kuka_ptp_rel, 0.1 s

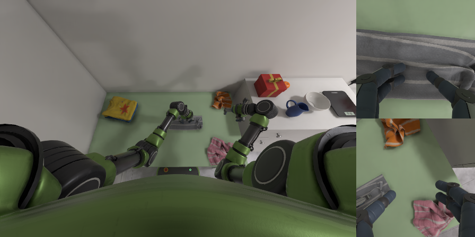R joints 33 -1 122 48 -108 99, 446 -350 993, 21 -2 -98, -42 -90 -7, 69, tips 0 -44 146, 12 42 147, -12 43 147. L joints -27 14 73 38 -71 108, 492 -64 802, 0 0 -100, -3 -100 0, 36, tips 0 27 146, 12 -26 146, -12 -25 146. Torso joints 699. Base. Head 0 64. Camera 95 -1 1683, 43 0 -90, 0 -100 0

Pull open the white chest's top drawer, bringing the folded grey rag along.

R: GRIP(69.6)
L: PTP_REL {A1 -0.01, A2 -0.08, A3 -0.04, A4 0.03, A5 0.10, A6 -0.08}
L: GRIP(35.6)
